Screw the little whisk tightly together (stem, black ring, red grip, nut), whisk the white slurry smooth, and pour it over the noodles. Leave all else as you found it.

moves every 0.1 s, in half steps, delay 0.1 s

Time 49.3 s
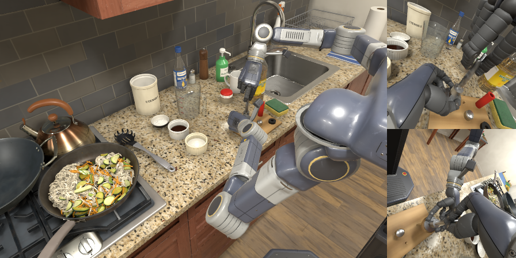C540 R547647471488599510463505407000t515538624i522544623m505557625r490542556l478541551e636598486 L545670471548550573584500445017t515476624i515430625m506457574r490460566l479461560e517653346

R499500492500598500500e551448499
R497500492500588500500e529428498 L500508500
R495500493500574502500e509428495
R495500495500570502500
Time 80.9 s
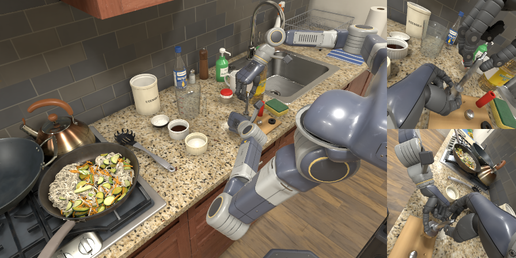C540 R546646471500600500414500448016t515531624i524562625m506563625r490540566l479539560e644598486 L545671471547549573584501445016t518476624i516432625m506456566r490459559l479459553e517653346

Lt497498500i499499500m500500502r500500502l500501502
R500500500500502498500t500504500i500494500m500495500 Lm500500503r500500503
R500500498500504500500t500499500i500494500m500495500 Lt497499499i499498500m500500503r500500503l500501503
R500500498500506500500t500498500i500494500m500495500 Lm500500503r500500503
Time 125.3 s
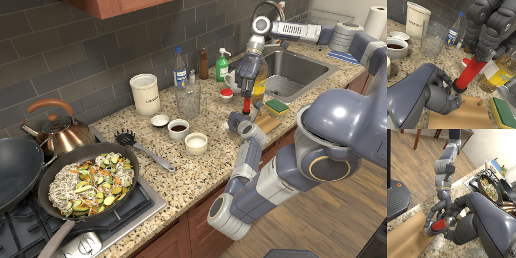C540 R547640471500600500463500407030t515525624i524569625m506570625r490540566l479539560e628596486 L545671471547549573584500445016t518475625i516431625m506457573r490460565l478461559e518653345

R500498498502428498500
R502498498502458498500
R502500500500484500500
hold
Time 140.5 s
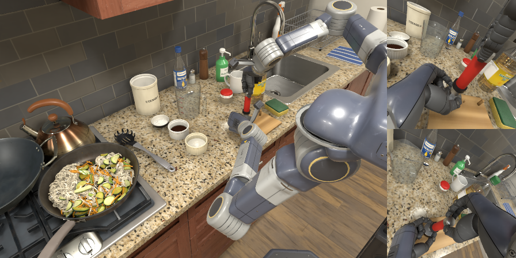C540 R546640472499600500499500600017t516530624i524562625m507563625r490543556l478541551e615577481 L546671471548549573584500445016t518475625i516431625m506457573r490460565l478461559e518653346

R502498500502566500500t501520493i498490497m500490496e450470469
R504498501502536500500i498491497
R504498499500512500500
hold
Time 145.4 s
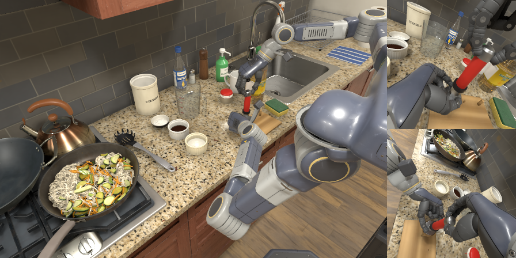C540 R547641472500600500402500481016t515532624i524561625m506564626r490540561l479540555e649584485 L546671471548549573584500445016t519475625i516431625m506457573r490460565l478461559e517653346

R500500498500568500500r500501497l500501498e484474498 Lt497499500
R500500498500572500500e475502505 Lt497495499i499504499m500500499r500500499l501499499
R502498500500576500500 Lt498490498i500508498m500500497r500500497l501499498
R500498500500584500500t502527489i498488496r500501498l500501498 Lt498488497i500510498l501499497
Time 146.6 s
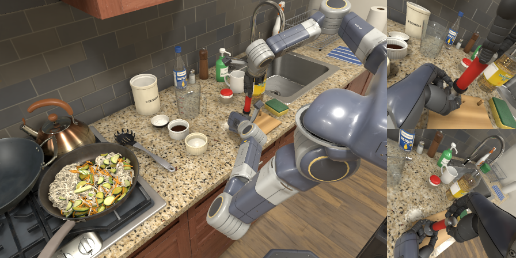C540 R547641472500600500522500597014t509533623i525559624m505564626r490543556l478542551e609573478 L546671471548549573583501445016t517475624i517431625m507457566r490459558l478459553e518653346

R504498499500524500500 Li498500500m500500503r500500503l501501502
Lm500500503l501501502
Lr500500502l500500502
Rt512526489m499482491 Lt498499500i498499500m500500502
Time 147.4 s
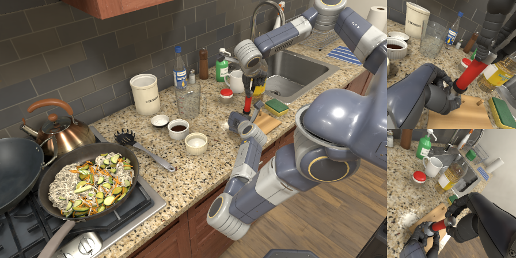C540 R547640471500600501544499590016t509532624i525560624m506565626r490543556l478542551e604569475 L546671471548549573583501445016t517475625i517431625m506457572r491460564l479460557e518653345

R506498501498400500500t500497500i500503500m501504500
R504500501500394500500t502494500i500506500m500505500r500498502l500499502
R502500500500394502500t504495500i499507500m499502499r500499504l500499503e606518533
R500498498500394502500t504497500i498504500r500497505l501498506e615538532 L498512500m500500501
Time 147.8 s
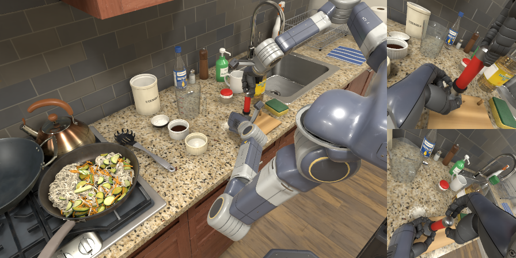C540 R547641472501600500480500598025t510527624i526565625m507569626r490542556l478541551e619566479 L546671471548549573584501445016t518475625i516431625m506457572r491460564l479460558e518653345

R500498498500398502500i499501501r500499506l501500504e610552524
R500498498500406502500t502501500i499500501l500500502
R500498498500412502500r500501503l500500502
R498496500502420502500r500500502
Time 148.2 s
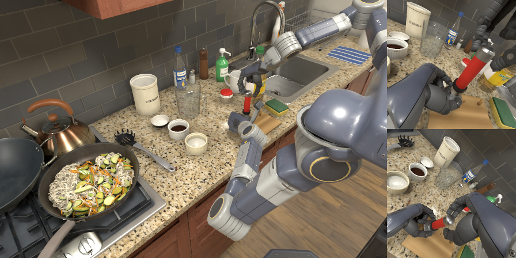C540 R547641471501600499419501558030t514524624i524569625m506569625r490540563l478540556e641574484 L546671471548549573584501445016t518475625i516432625m507457573r491460564l479460558e518653345

R498496500501426504500r500500502e536532501
R498498500500428502500l500500501
R500498500500430502500
R500498500500434502500l501500501
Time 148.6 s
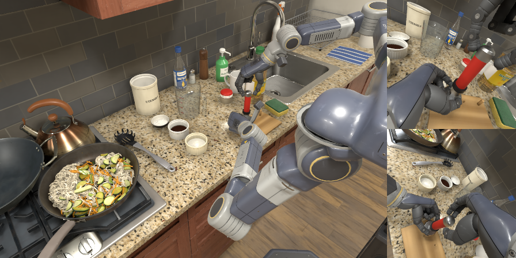C540 R547640472501600500400501504030t515525624i524569626m506569625r490541565l478540558e649581485 L546671471548549573584501445016t518475625i516432625m507457573r491460564l479460558e518653345

R500500498500458500500
R500500498502484500500
Rl500499501
hold
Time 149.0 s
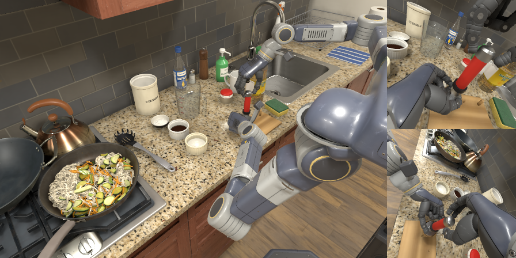C540 R547640472500600500404500472030t515525624i524569626m506569625r490541566l479540559e649590486 L546671471548549573584501445016t518475625i516432625m507457573r491460564l479460558e518653345

Rt500503500i500495500m500496500
Rt500504500m500495500
R500500498500502500500i500494500m500495500
R500500498500504500500t500503501i500494500m500495500
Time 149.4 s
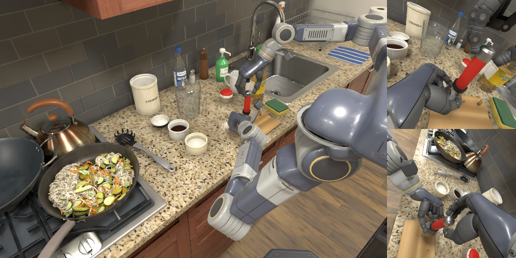C540 R547640472500600500404500472024t515527624i524566626m506566625r490541566l479539560e649590486 L546671471548549573584501445016t518475625i516432625m507457573r491460564l479460558e518653345

R500500500t500503501i500499500m501500500
R500500500500504498500t501500500i500498499m500499500
R502500500500506498500t501512496i499492497m500494497r500500499l500501499
R500500498500508500500t503524490i498485495m499487494r500500497l501500497e500488500
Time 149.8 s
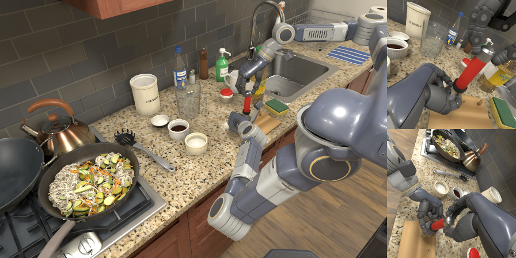C540 R547640472500600500403500475021t515528625i524564626m507565626r490541566l479539560e649589486 L546671471548549573584501445016t518475625i516432625m507457573r491460564l479460558e518653345

R500500498500514502500t504532486i497482493m499484492l501500497e504482499 Le499502504
R500500500500538502500t503530487r500500497l501500497
R500498500500560500500t502523491i497486495m499487495r500500497l501500497
R500498500500570500500t504525491m499486495e488460496
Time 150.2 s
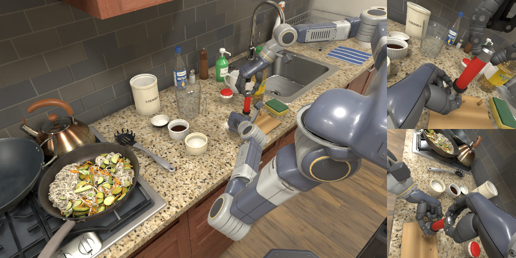C540 R547640471500600500400500491016t514531623i524561625m506564625r490540563l479539557e650584485 L546671471548549573584501445016t518475625i516432625m507457573r491460564l479460558e518653345

R500500498500574500500t508528488i497486495m499483493r500500497l500500498e477496503
R500500500500580500500t511530487m499482492l500500498
R500500502500588500500t513530487m499481491r499501497
R502498502500594500500t515530487l500501498e417478498
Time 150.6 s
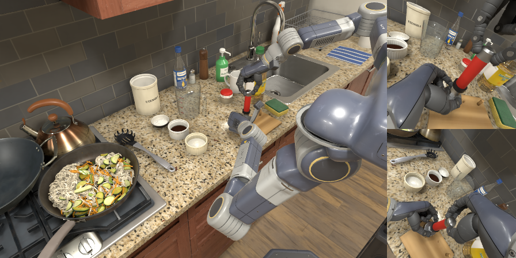C540 R547640471500600500410500544014t507532623i524558624m506565625r491540559l479539554e645580485 L546671471548549573583501445015t518474625i517431625m506457573r491460564l479460558e518653345

R500498502500600500500
R500498500500602500500e393492487
R502498500500602498500t517530487r500501499l500501499
R504498501500600498500e403498474
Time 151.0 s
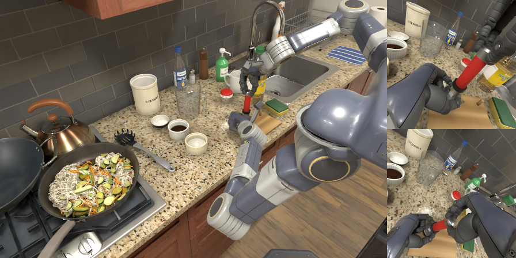C540 R546640472499600500462499593014t507533622i524558624m505565625r490541557l479540552e625577484 L546671471548549573583501445015t518474625i517431625m506457573r491460564l479460558e518653345

R504500499500590498500e418476468
R504500501500576498500t517530487m500480491r500501499l500501500e436458465
R504498501500550500500e461468474
R504498499500522500500
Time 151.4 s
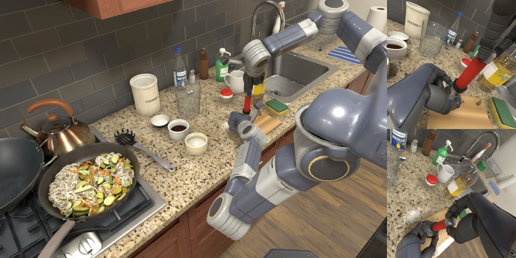C540 R546640472500600501528499596014t509532623i524558624m506565625r490542556l478541551e607572477 L546671471548549573583501445015t518474625i517431625m506457573r491460564l479460558e518653345

hold
hold
Rt511521493i498491497m498486494
Rt503505499i499498499m500497499
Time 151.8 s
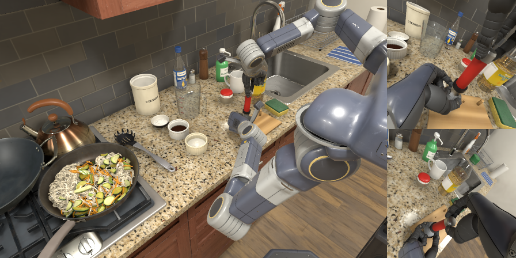C540 R546640472500600501537499593015t511532623i524559625m507565625r490543556l478542551e605571476 L546671471548549573583501445016t518475625i517431625m506457573r491460564l479460558e518653345

Rt500499500i500501500m501501500
Rt500498500i500503500m501502500
Rt500497500i500503500m500503500
Rt501496500i500506500m500505500r500500501l500500501
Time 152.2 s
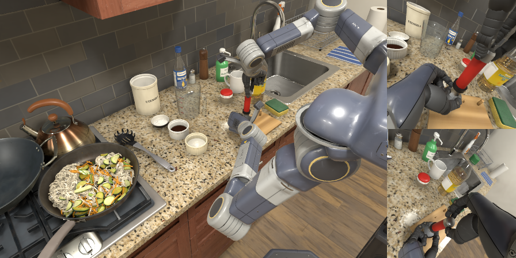C540 R546640472500600501537499593021t511528624i525562625m507566626r490543556l478542551e605571476 L546671471548549573583501445016t518475625i517431625m506457573r491460564l479460558e518653345

R502500500t503492500i500510500m500506500r500500503l501498503
Rt503494500i499509500r500499503l500499503
Rt503497500i499505500r500498507l501498505
Rm499500499l500499503
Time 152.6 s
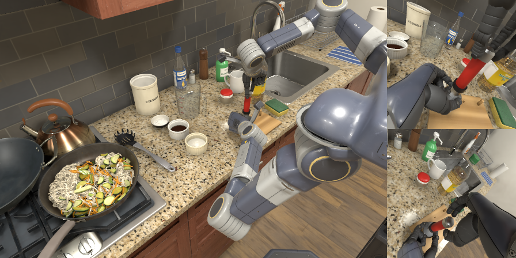C540 R547640472500600501537499593036t513521624i524572625m507573626r490542559l478540554e605571476 L546671471548549573584501445016t518475625i517431625m507457573r491460564l479460558e518653345

Rt501500501m499500500r500500504l500500503
Rr500500502l500500502
R500502498r500500502
R502512498l501500501
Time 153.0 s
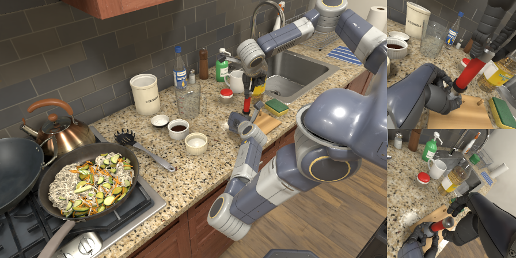C540 R547640472500600501537499593036t515521625i524572625m506573626r490541565l478540558e605571476 L546671471548549573584501445016t518475625i517431625m506457573r491460564l479460558e518653345

R502522500l501500501
R502526500
R502526500
R502526498
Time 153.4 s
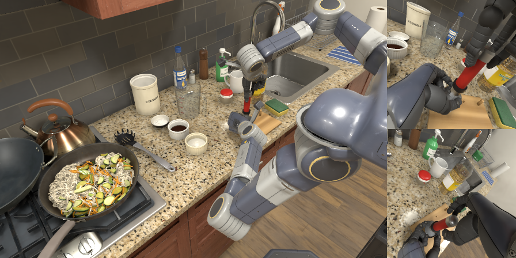C540 R547645472500600501537499593036t515521625i524572625m506573626r490541566l479539559e605574477 L546671471548549573584501445016t518475625i517431625m507457573r491460564l479460558e518653345

R500520498e496506499
R500510498
R502502500
hold
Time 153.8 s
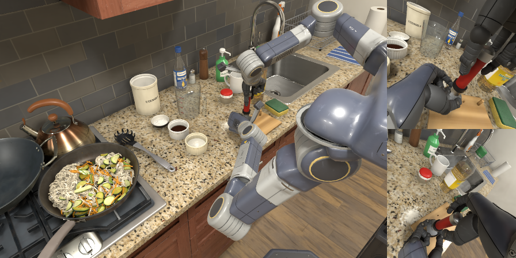C540 R547649472500600501537499593036t515521625i524572625m506573626r490541566l479539559e604575477 L546671471548549573583501445016t518475625i517431625m507457573r491460564l479460558e518653345

hold
R500502500t500507500i500495501m500493500
R500506500t500513500i500489501m500487500 L498510500
Ri500488500 L498496500
Rt501506498i499497498m500497498 L496482497
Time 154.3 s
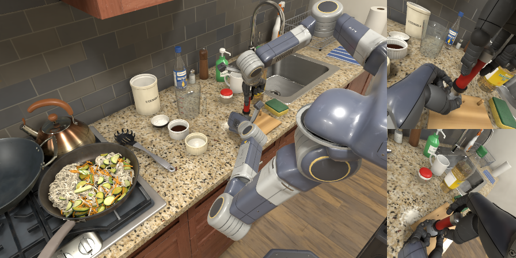C540 R547649472500600501537499593024t515527625i524567626m506566626r490541566l479539559e604576477 L546671471548549573584501445016t518475625i516431625m507457573r491460564l479460558e518653345

Rt502513495i499497497m500497497r500500497l500500498 L490482484
R502500498t503521492i498492497m500494496 L482488467t499501499m500500501r500500502l500500501
Rt502520492i498489496m499492496r500500497l501500497 L474490444498498502500e479484449
Rt502520493i498486496m499490496r500500497 L470486425493496503500t500502500e471476437
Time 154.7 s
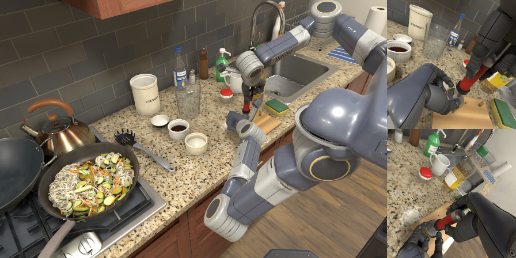C540 R547650472500600500537500593015t515534623i524565625m506562624r490541564l479539557e604576477 L543668468547550573584500446016t515474625i515431625m507457573r491460565l479460558e516652342

Rt501512496i499489497m500494498r500500497l501501498 L480482414483492508500l500501501e471472445
Rr500500497l500500498 L494480412474488512500e475474464
Ri498491497r500500497l500500498 L500478411470486514500e479478479
Rl500500498 L502476411470484514500e484482488
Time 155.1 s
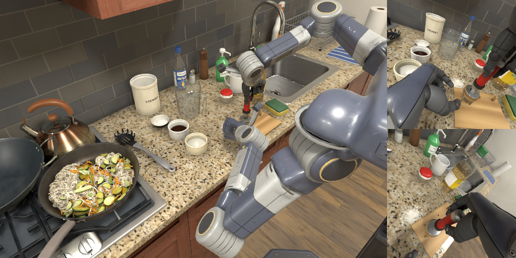C540 R547650472500600501537499593014t514533623i524564625m506561624r490540560l479540555e604576477 L538665450539560569587499451018t515476624i515430625m507457574r491460566l479461560e511647330

Rr500501497l500501498 L502476413470484514500e486486498
L501478419472486514500
L502482428474488512500
Ri499491498r499501499l500501499 L503486438478490511500
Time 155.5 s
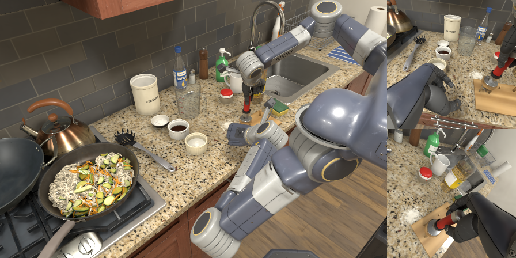C540 R547650472500600501537499593014t514533623i523564625m506561624r490541557l479541552e604576477 L537660431525577558593499462018t515476624i515430625m507457574r491460566l479461560e508644328

L503488452483492508500
L503490464487494506500
Rr500501499 L503494480491496505500
hold
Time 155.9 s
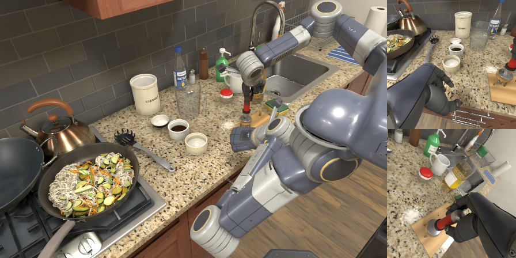C540 R547650472500600501537499593014t514533623i524564625m506561624r490542556l478542551e604576477 L537658419516586549595500469018t515476624i515430625m507457574r491460566l479461560e508645331

L502500498500500500500
hold
hold
hold
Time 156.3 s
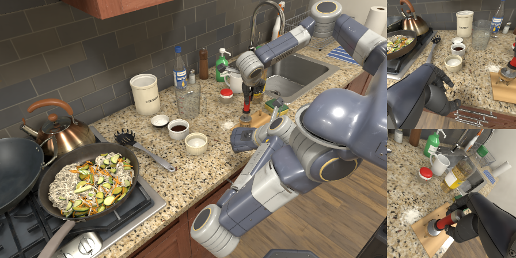C540 R547650472500600501537499593014t514533623i524564625m506561624r490543556l478542551e604576477 L537658419515586548595500469018t515476624i515430625m507457574r491460566l479461560e508645331

hold
L504500501
hold
L504498501
hold
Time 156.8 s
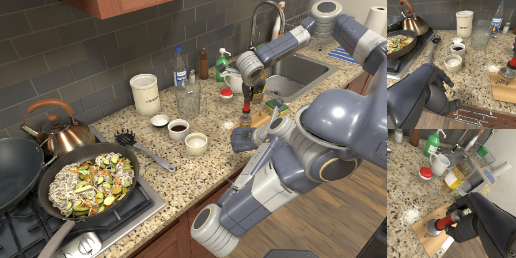C540 R547650472500600501537499593014t514533623i524564625m506561624r490543556l478542551e604576477 L537658419515586548595500469018t515476624i515430625m507457574r491460566l479461560e508645331

hold
hold
R502484498
R502466498
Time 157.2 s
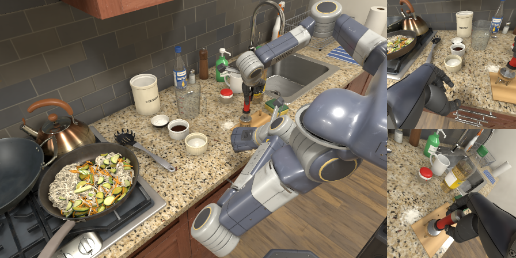C540 R547649472500600501537499593014t514533623i524564625m506561624r490543556l478542551e604576477 L537658419515586548595500469018t515476624i515430625m507457574r491460566l479461560e508645332

R502444498
R499428496t503514496i498490497e507462493 L502500498
R472430486500494500500t503517494i498489496m499493497e483464479
R439444473500486500500t504519493i498488496m499492497e460478470
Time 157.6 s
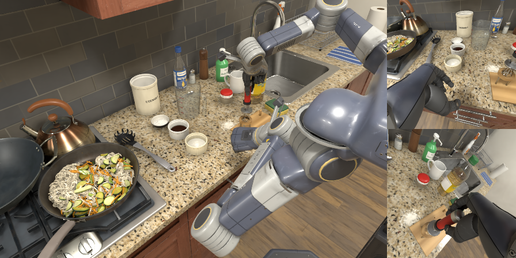C540 R546637472500600501536499593014t514533623i524564625m506561624r490543556l478542551e606570476 L537658419515586548595500469018t515476624i515430625m507457574r491460566l479461560e509645332

R420464462500482500500t504521493i498487496e439496461
R413482455500482500500t503522492i498486495m500492497e433506456
R412496451500480500500e432514452
R414502451500478502500e435514448
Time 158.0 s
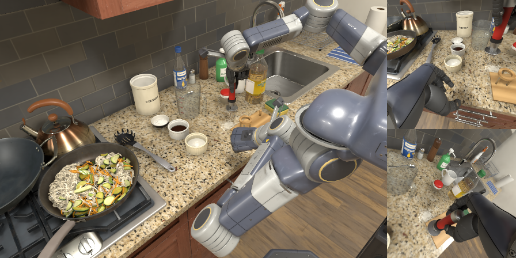C540 R528630463501600500524500597014t514533623i524564625m506560624r490543556l478542551e594568468 L537658419515586548595500469018t515476624i515430625m507457574r491460566l479461560e509645332

R416504454500478502500e439516445
R415502458502480502500e442520441
R420500464502482502500e448520440
R429500472500484502500e456518443
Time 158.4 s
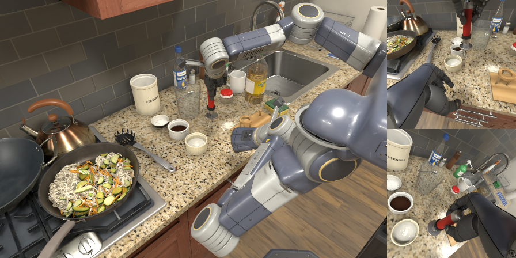C540 R508631453501600500508500600014t514533623i524564625m506560624r490543556l478542551e580572455 L537658419516586548595500469018t515476624i515430625m507457574r491460566l479461560e509645332

R440498479500486502500
R454500483500488502500
R473506490
R489510494502496502500
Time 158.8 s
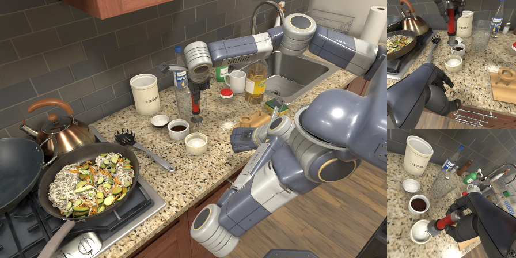C540 R495632449500600500498500600014t514533623i524564625m506560624r490543556l478542551e572575444 L537658419516586548595500469018t515476624i515430625m507457574r491460566l479461560e509645332

R498508498
hold
hold
hold
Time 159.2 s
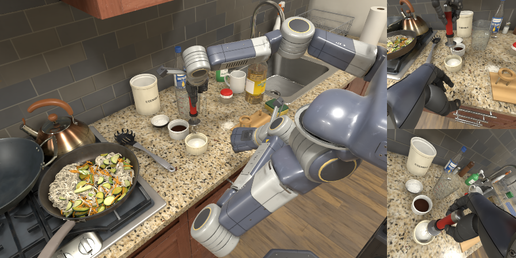C540 R494634448500600501497499600014t514533623i524564625m506560624r490543556l478542551e571577442 L537658419516586548595500469018t515476624i515430625m507457574r491460566l479461560e509645332

hold
R504496501
R506496501
R506496501
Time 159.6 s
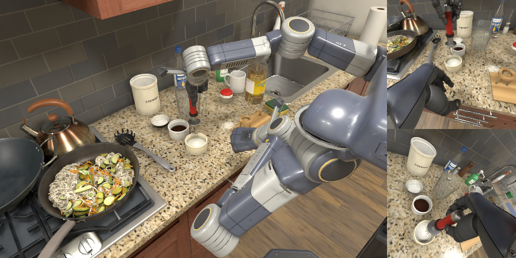C540 R494633448500600501497499600014t514533623i524564625m506560624r490543556l478542551e571577442 L537658419516586548595500469018t515476624i515430625m507457574r491460566l479461560e509645332

hold
hold
hold
R507516497502500500500
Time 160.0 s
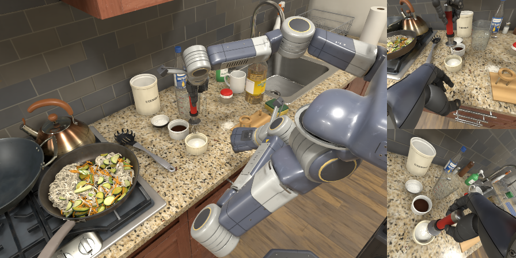C540 R494633448500600501497499600014t514533623i524564625m506560624r490543556l478542551e571577443 L537658419516586548595500469018t515476624i515430625m507457574r491460566l479461560e509645332

R509534495506500503500
R509548495506500503500
R508550497504500503500e498520502
R506546499502500502500
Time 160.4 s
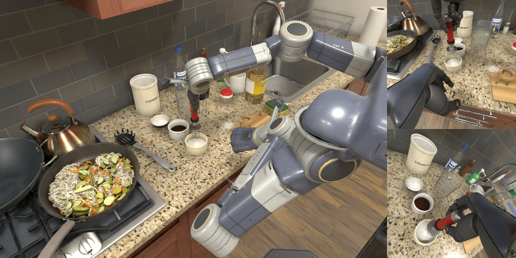C540 R495642448498600504497496600014t514533623i524564625m506560624r490543556l478542551e571580444 L537658419516586548595500469018t515476624i515430625m507457574r491460566l479461560e509645332

R504536499
R504526499
R502518500
R496508499
